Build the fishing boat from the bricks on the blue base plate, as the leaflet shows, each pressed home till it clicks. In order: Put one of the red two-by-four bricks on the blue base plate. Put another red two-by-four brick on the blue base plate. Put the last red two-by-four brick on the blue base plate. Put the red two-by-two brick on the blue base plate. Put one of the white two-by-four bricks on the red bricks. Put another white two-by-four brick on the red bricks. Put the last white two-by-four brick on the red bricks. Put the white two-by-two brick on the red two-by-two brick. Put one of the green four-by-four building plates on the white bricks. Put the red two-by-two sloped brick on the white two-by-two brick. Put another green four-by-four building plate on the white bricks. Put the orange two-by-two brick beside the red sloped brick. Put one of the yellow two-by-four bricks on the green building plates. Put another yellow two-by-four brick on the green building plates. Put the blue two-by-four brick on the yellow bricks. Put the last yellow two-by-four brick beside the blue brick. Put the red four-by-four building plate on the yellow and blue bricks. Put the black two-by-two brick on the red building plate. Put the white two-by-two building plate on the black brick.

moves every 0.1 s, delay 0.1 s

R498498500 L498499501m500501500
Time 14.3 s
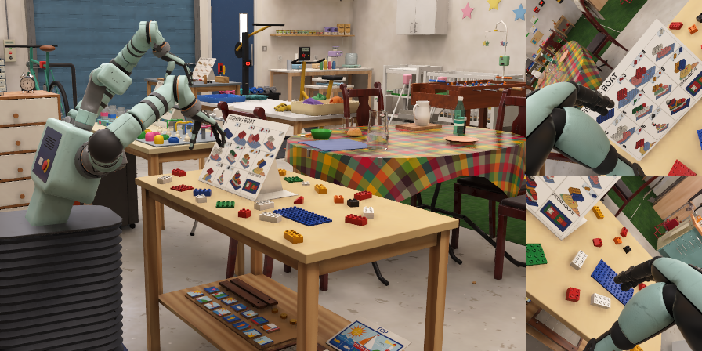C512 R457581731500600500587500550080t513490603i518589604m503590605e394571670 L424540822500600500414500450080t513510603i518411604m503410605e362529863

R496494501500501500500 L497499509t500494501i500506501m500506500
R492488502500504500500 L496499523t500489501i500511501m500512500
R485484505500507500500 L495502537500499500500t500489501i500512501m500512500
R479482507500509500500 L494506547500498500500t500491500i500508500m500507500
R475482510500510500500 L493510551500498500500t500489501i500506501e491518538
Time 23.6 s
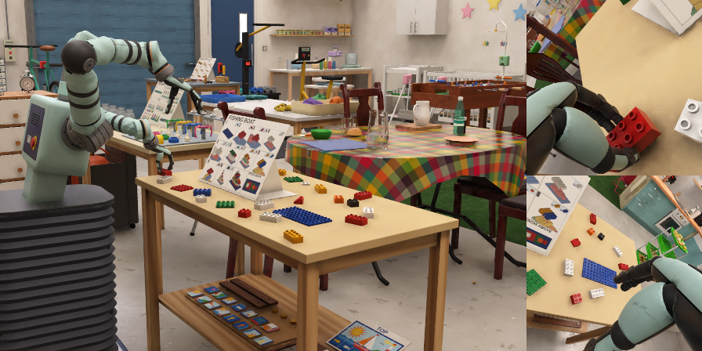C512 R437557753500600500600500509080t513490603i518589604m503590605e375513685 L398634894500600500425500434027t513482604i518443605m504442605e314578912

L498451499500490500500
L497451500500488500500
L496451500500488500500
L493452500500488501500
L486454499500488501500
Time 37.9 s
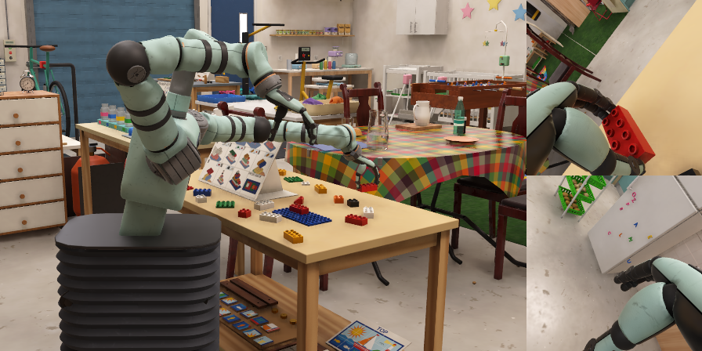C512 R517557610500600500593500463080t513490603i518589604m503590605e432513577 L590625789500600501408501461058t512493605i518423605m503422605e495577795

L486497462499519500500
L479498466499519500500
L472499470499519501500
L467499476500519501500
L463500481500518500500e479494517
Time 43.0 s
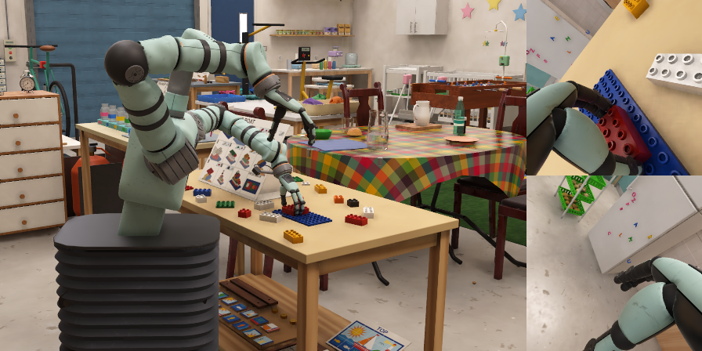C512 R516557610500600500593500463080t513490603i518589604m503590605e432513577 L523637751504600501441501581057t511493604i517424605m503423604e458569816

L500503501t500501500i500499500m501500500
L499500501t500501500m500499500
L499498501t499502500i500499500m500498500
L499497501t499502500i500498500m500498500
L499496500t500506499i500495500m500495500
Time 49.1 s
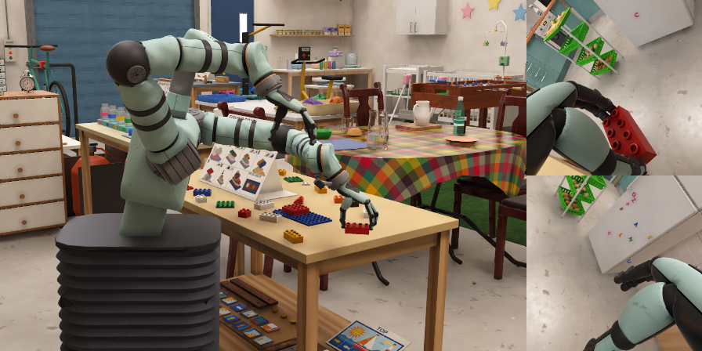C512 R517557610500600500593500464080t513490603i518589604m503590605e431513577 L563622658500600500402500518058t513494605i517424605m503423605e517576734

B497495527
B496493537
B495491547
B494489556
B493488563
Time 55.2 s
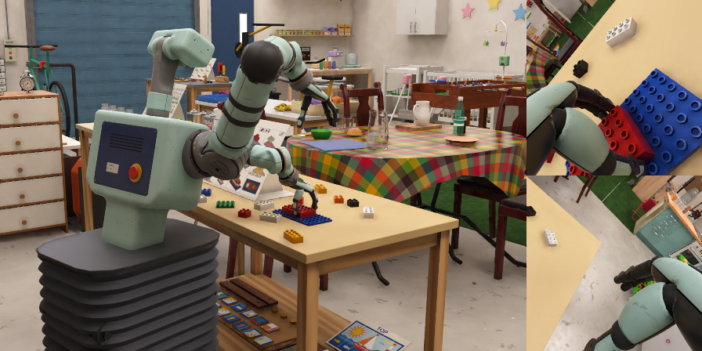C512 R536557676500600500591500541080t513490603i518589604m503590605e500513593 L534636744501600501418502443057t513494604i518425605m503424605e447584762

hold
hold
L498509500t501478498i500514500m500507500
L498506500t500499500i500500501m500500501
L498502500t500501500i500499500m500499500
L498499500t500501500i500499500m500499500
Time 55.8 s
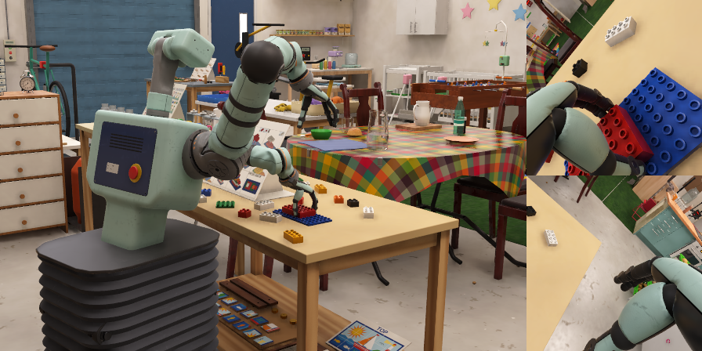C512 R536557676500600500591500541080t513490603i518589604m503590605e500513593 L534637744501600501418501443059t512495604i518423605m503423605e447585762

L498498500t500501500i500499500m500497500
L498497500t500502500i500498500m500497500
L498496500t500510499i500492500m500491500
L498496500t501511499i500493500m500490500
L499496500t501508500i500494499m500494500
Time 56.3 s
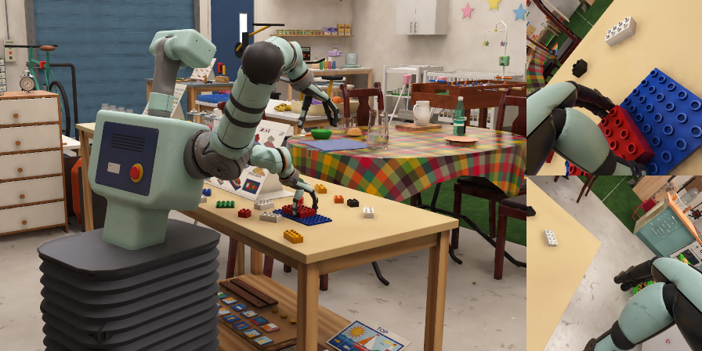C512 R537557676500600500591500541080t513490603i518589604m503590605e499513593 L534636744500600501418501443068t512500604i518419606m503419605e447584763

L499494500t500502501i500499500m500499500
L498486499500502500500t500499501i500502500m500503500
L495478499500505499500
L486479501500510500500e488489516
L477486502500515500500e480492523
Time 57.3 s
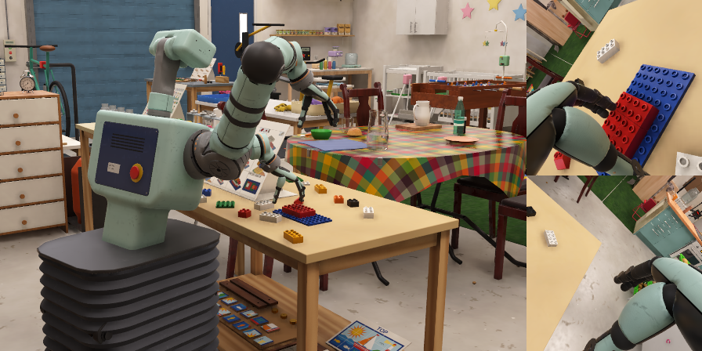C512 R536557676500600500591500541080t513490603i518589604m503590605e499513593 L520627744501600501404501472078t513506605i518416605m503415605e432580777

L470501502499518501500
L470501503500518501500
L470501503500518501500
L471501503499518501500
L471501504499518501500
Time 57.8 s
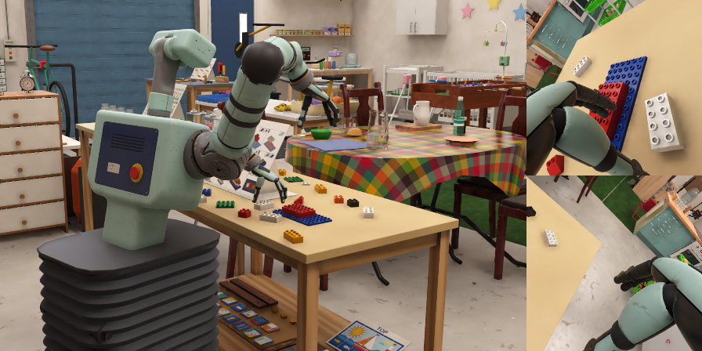C512 R536557676500600500591500541080t513490603i518589604m503590605e500513593 L503628745501600501400501509078t513506605i518416605m503415605e416581785

L471501504500518501500
L471501503500517500500
L474504502499517500500
L478506502499516501500
L487505502500509501500
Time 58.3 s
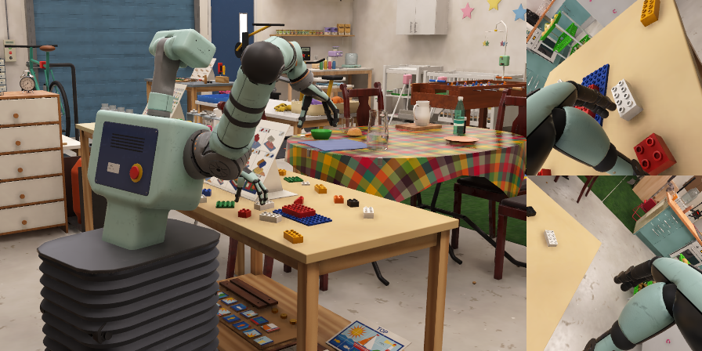C512 R536557676500600500591500541080t513490603i518589604m503590605e500513593 L488629747502600500409501541078t513506605i518416605m503415605e401580789

hold
hold
hold
hold
hold
L498500499t500496500i500505500m500506500
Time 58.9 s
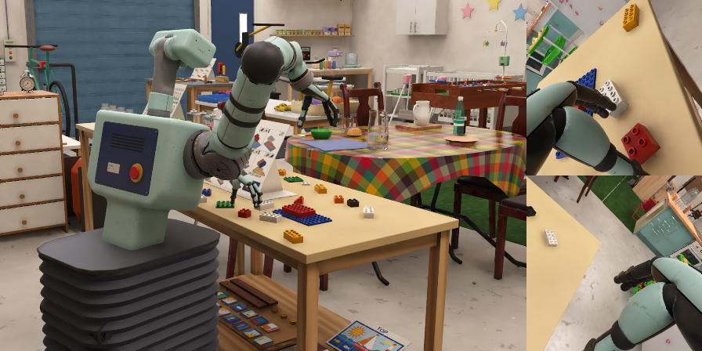C512 R536557676500600500591500541080t513490603i518589604m503590605e500513593 L485630748501600500412500548078t513506605i518416605m503415605e399581790

L498501498500500501500
L499502498t500496500i500505500m500506500
L500502499t500497500i500505500m500506501
L499503500t500496500i500505500m500505500
L499503499i500505500m500505500
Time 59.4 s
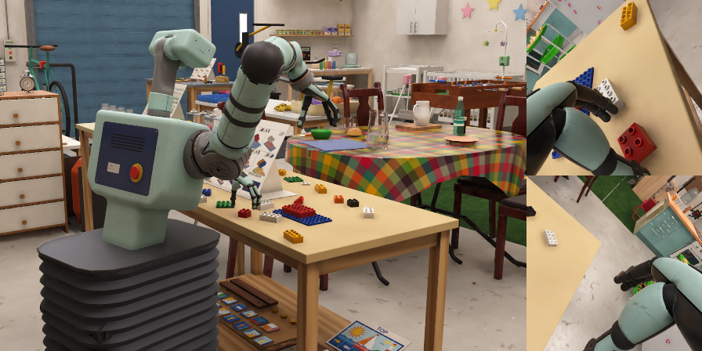C512 R536557676500600500591500541080t513490603i518589604m503590605e499513593 L485632748500600500412500548065t513501605i518423605m503424605e399581789

L499502499t500497500i500505500m500505500
L499502499t500497500i500505500m500505500
L499502500t500497500i500505500m500505500
L499502500t500497500i500505500m500505500
L499503499t500497500i500505500m500505500
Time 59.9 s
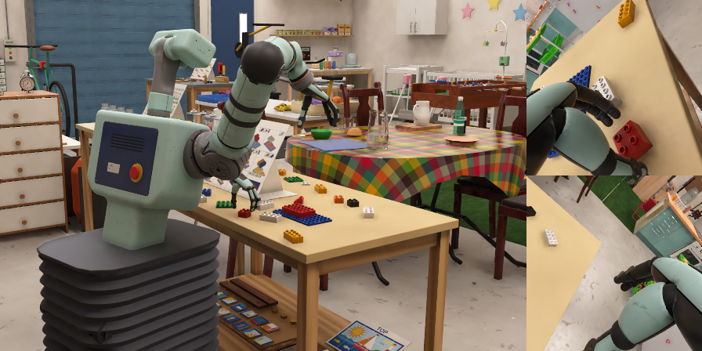C512 R536557676500600500591500541080t513490603i518589604m503590605e499513593 L485634748500600500412500548052t513496605i518431605m503431605e399583789

L499503499t500497500i500505500m500505500
L499503500t500496500i500505500m500505500
L499502500i500505500m500505500
L499502500t500496500i500505500m500505500
Lt500496500i500505500m500505500
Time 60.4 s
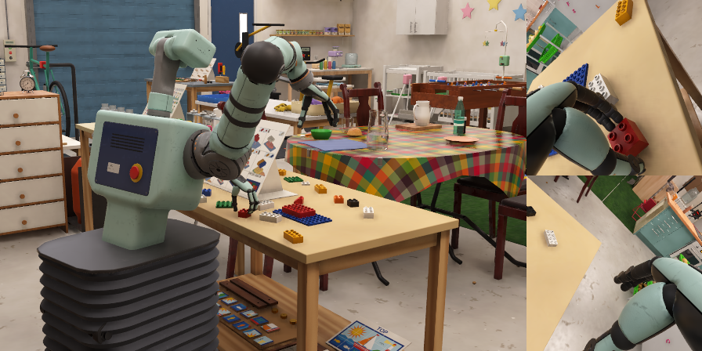C512 R536557676500600500591500541080t513490603i518589604m503590605e500513593 L485636747500600500412500548040t513492605i518439605m504439605e399584789

L499500499t500496500i500505500m500505500
L500501499t500495500i500505500m500505500
Lt500494500i500505500m500505500
L499498500t500494500i500505500m500505500
L499487500500499500500t500496499i500502499m500501499
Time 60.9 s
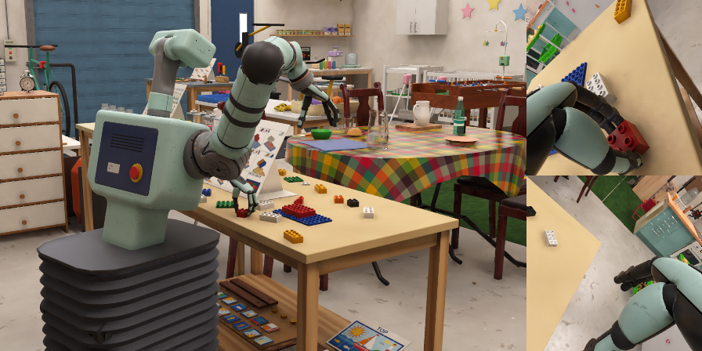C512 R536557676500600500591500541080t513490603i518589604m503590605e500513593 L485637747500600500412500548029t513487605i518445606m504445605e399585789

L502475499500497500500t500489498i500506498m500503498
L511473497500491500500t501481496i499510496m500505497
L520478495500485500500t501479495i499512496m500506498
L527485494500482500500t502479495i499513496m500507498
L530491493500482499500
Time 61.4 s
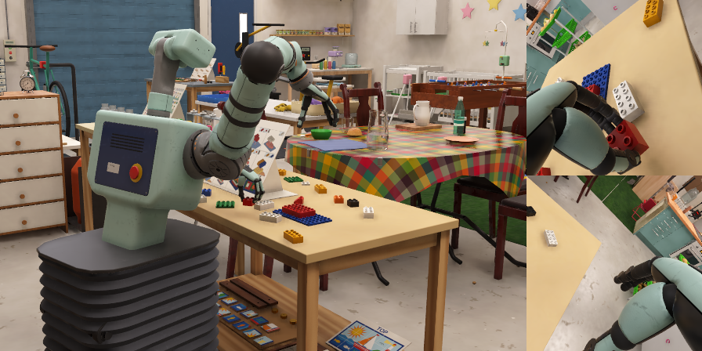C512 R536557676500600500591500541080t513490603i518589604m503590605e499513593 L491627746499600500406499533026t513485604i517446605m503446605e404579789

L531495493500482499500
L531496494500482499500m501508497
L531496493501482499500
L531497492501482500500
L531497490500482500500
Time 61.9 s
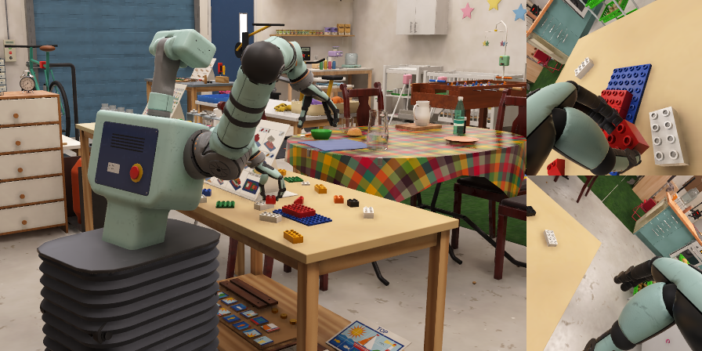C512 R536557676500600500591500541080t513490603i518589604m503590605e499513593 L509625743499600500400499499026t513485604i517446605m504446605e421577784

L530496488500481499500
L530497489501481499500
L530498490501482499500
L530500492501482499500
L530502494501482499500
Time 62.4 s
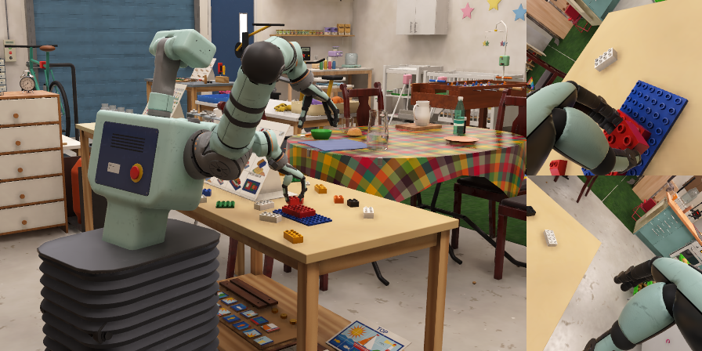C512 R537557676500600500591500541080t513490603i518589604m503590605e499513593 L527624737499600499407499464026t513485604i517446605m504446605e440575771

L529504495500483499500
L524505496500486499500
L513503498501492499500
L503500500501497499500
hold
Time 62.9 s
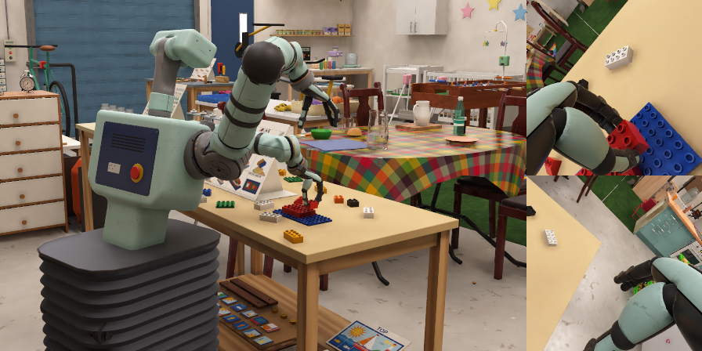C512 R537557676500600500591500541080t513490603i518589604m503590605e499513593 L539626736500600500418499443026t513485604i517446605m504446605e453576756

L498499500
Lt500480495
hold
L499501501500501500500
L500505503501503500500
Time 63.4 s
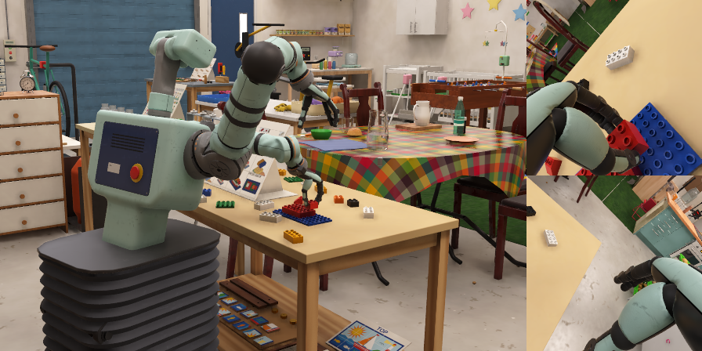C512 R537557676500600500591500541080t513490603i518589604m503590605e499513593 L539626736500600500418500443026t513485604i517446605m504446605e453576756

L500508503501503500500
L499510502
L499509501
L498508500
L498507500
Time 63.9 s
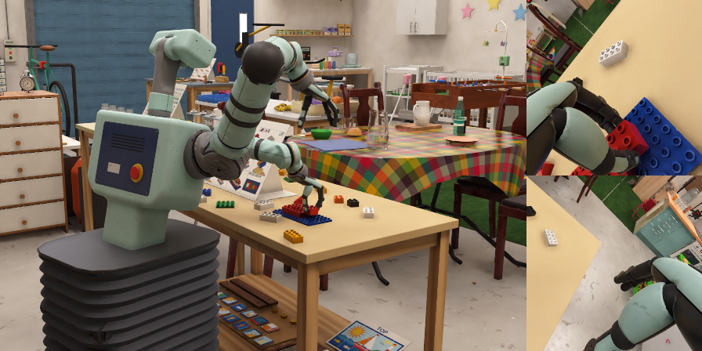C512 R537557676500600500591500541080t513490603i518589604m503590605e499513593 L540632737500600501416500446026t512485604i517446605m504446605e453579756

L498504501
L498501501
hold
hold
hold
L498499501500498499500
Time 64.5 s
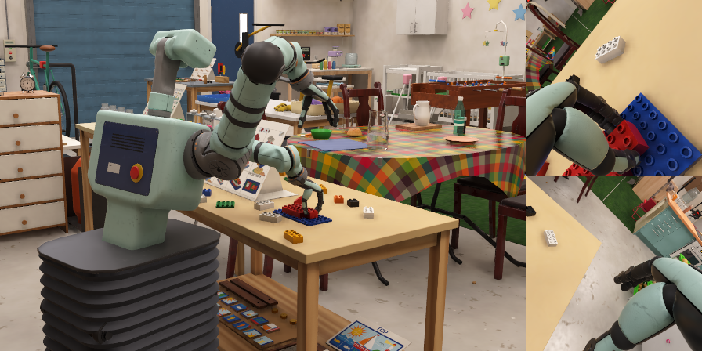C512 R537557676500600500591500541080t513490603i518589604m503590605e499513593 L540634737500600501416500445026t512485604i517446605m504446605e452581756

L498499502500497499500
hold
L499499500t502480496i500513496
L499501500500500499500
hold
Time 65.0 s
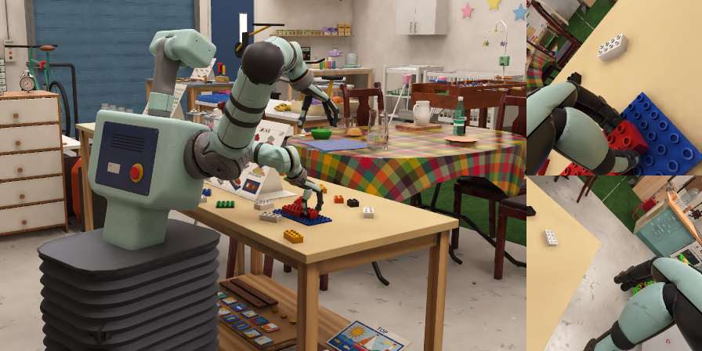C512 R537557676500600500591500541080t513490603i518589604m503590605e499513593 L540635738501600501418501443026t512485604i517446605m504446605e452581756

L498500500
hold
hold
L499502500t503470490i499519492m500511495
L498505499t504462485i499524489m500513494
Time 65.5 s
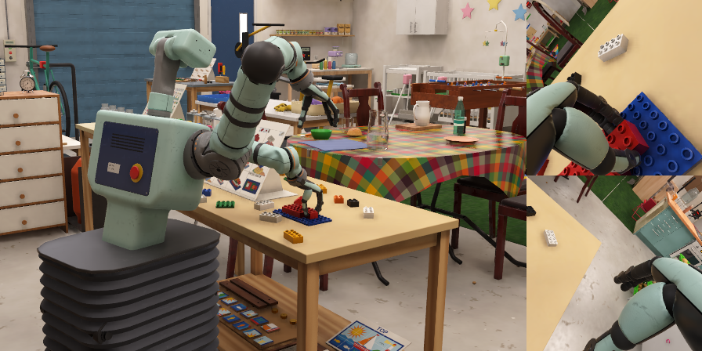C512 R536557676500600500591500541080t513490603i518589604m503590605e499513593 L540635738501600501418502443026t513485605i518447605m504446605e452581756

L498507500t505461484m500513494
L498508500t505461484i499525488m500515494
L498508500
L499510500
L499510499
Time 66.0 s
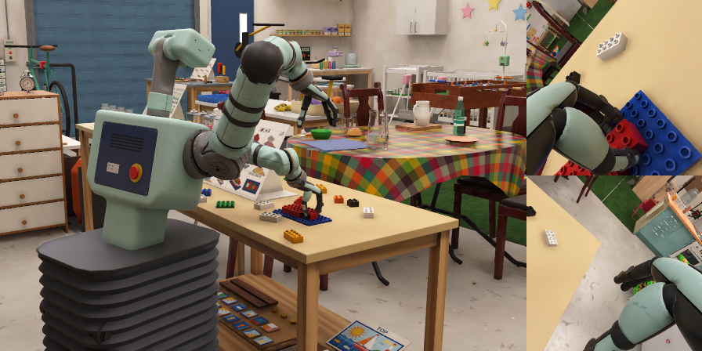C512 R536557676500600500591500541080t513490603i518589604m503590605e500513593 L540636738502600501418502443025t513484604i519447605m503447605e452582756

hold
hold
L498508499t502478495i498513496m501507498
L498506499t500499500i500500501m500500501
L498504499t500501500i500499500m500499500e501499499
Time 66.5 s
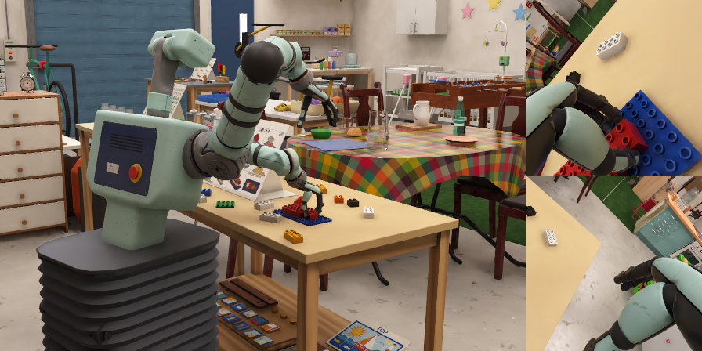C512 R536557676500600500591500541080t513490603i518589604m503590605e500513593 L540636738502600501418502443025t513485604i519447605m503447605e452582755

L498501499t500501500i501499500m499499500
L498500499t500501499i501498499m500498499
L498499499t500502500i500498500m500498500
L498498499t500506500i500489500m500490500
L499497500t500511500i500482500m500486500
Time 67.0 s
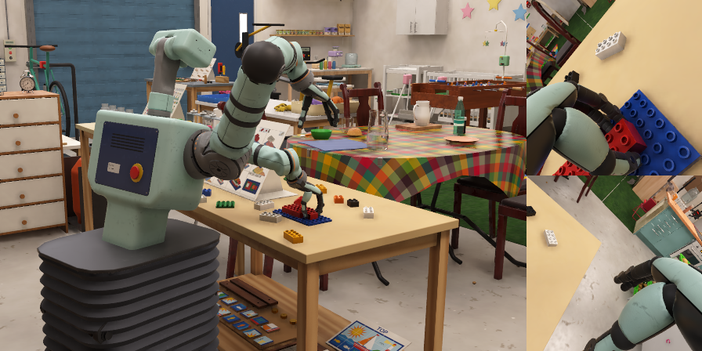C512 R537557676500600500591500541080t513490603i518589604m503590605e500513593 L540637738501600501418501443031t513487604i520444605m503444605e452581756

L499496500t500510500i498483499m500486500
L498495500t500504500i498492500
L498487500t500499500
L495479499500499500500
L481480498500494500500
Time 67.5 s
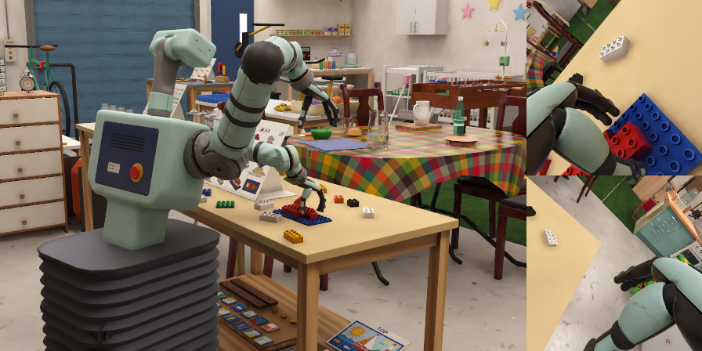C512 R537557676500600500591500541080t513490603i518589604m503590605e499513593 L539633738501600501418502443056t512496604i518427606m503428605e452580756

L466486498500488501500t500499500
L457492497500485501500
L454497497500485501500e489491516
L455500498499485501500e490489514
L458501499499485502500e491490511
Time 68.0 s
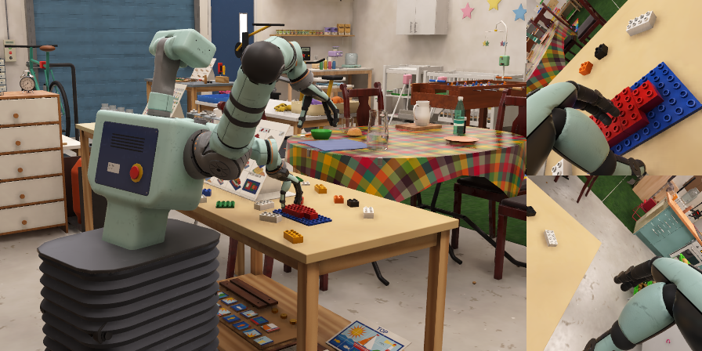C512 R536557676500600500591500541080t513490603i518589604m503590605e499513593 L520628736502600501433502426054t512495604i518427606m503428605e446575765

L466503500500488502500
L475506500500491502500
L486504500
L495501500500498501500
hold
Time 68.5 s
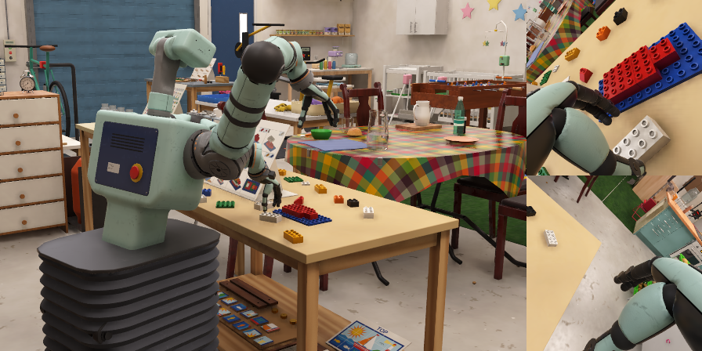C512 R536557676500600500591500541080t513490603i518589604m503590605e500513593 L507630736500600500446500416054t512495604i518427606m503428605e443571769

hold
L498502500500499500500t500496501i500502500m501503500
L498506499t500493501i500504500m501505500
L498508499t500494500
L499507500i500504500m500505500
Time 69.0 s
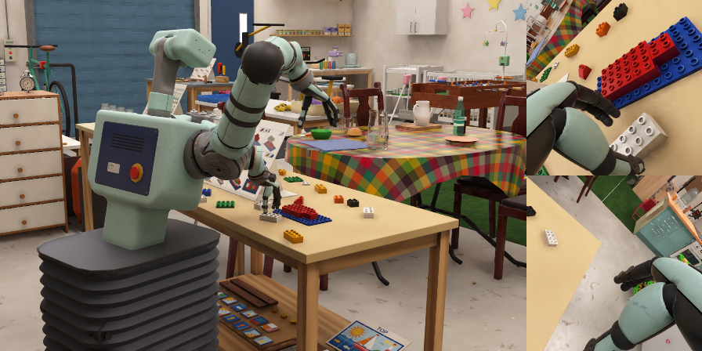C512 R536557676500600500591500541080t513490603i518589604m503590605e499513593 L506632736500600500448500415049t513492605i518429606m504430605e443572769

L499507500t500497500i500504500m500505500
L498507500t500496500i500505500m500505500
L498505500t500496500i500505500m500505500
L499502500t500496500i500506500m500505500
L499501500t500496500i500506500m500505500
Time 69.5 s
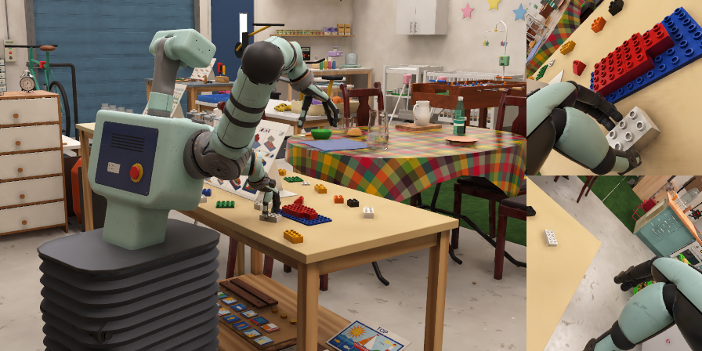C512 R537557676500600500591500541080t513490603i518589604m503590605e499513593 L506637736500600500448500415035t513485605i518436606m504438605e443575768

Lt500496500i500506500m500505500
L499500500t500495500i500506500m500503500
L499499500t500499500i500502500m500501500
L498489499t501492498i500505498m500502499
L500478501500501500500t501485496i500509497m500505498
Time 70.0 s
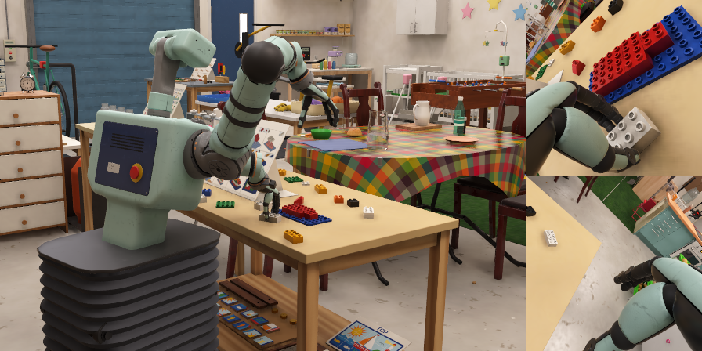C512 R536557676500600500591500541080t513490603i518589604m503590605e499513593 L506637736499600500448500415029t513483605i518442606m504442606e443576768

L509471507500506500500t502479494i499512496m500507497
L518472513500511500500
L528482520500514500500i499513497m500507498
L535492523500515499500
L538495523500515499500t501481495
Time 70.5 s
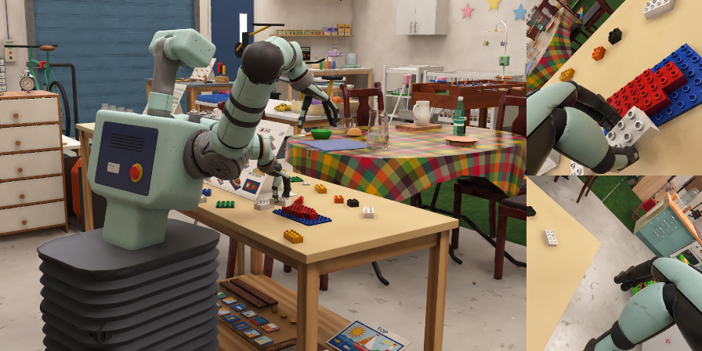C512 R536557676500600500591500541080t513490603i518589604m503590605e499513593 L517625743499600500434499425026t513481604i517442605m504442605e442572770

L536496522500515499500
L527501518500513499500
L518506512500509498500
L509504506500505498500
hold
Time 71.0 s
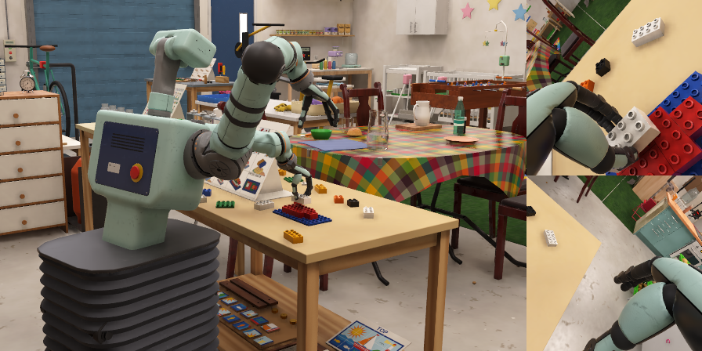C512 R537557676500600500591500541080t513490603i518589604m503590605e499513593 L532626753499600500419499442026t513481604i517443606m504442605e444577768

hold
hold
hold
L499504500501501499500
L500507501502503499500
